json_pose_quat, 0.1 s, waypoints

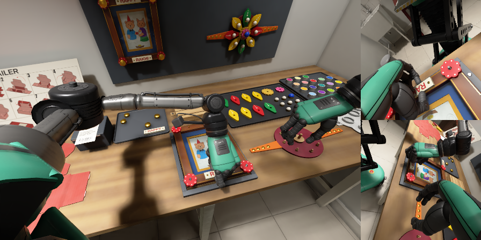R 545 -86 122, 0 0 -100, -40 92 0, 35, tips 15 22 124, 24 72 125, 7 72 125, -10 40 66, -21 39 60. L 383 97 32, 0 0 -100, 75 66 0, 7, tips 18 -31 107, 18 -62 108, 6 -44 65, -10 -41 58, -22 -41 52. Base. Head 30 35. Camera 141 44 481, 62 41 -67, 49 -87 -7
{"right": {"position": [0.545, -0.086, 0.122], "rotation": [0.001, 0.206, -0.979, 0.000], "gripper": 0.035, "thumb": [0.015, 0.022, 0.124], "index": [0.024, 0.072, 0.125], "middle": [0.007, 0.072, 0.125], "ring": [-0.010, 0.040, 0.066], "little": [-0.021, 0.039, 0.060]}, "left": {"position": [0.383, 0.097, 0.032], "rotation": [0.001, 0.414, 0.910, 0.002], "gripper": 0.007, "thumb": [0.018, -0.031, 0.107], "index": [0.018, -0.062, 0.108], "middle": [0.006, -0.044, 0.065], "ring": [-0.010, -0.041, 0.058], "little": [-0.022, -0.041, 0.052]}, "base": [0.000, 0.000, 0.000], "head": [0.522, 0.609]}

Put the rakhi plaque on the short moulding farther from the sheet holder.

{"right": {"position": [0.545, -0.085, 0.122], "thumb": [0.015, 0.021, 0.124], "middle": [0.006, 0.071, 0.125]}, "left": {"position": [0.382, 0.097, 0.032], "gripper": 0.000, "thumb": [0.018, -0.032, 0.106], "index": [0.019, -0.058, 0.106], "ring": [-0.011, -0.042, 0.058], "little": [-0.021, -0.040, 0.052]}, "head": [0.522, 0.608]}
